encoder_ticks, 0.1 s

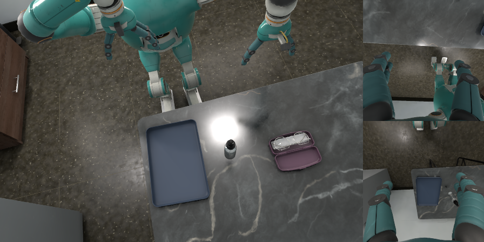R joints 166 54 -77 82 129 -115 -16, 434 -71 326, 0 0 -100, 0 100 0, 126, tips 0 -75 146, 12 73 147, -12 73 147. L joints 161 87 -96 88 -65 111 -54, 512 330 229, 0 0 -100, 0 -100 0, 126, tips 0 75 145, 12 -74 147, -12 -74 147. Torso joints 238. Camera 980 51 893, -43 -4 -90, 21 97 -15
3933,2666,1177,2985,3516,738,1870,126,0,-75,146,12,73,147,-12,73,147,3885,3034,954,3050,1313,3306,1439,126,0,75,145,12,-74,147,-12,-74,147,238

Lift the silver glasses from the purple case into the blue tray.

3923,2650,1181,2979,3485,759,1848,110,0,-63,146,12,61,147,-12,61,147,3871,3028,949,3031,1301,3283,1475,110,0,63,145,12,-62,147,-12,-62,147,238
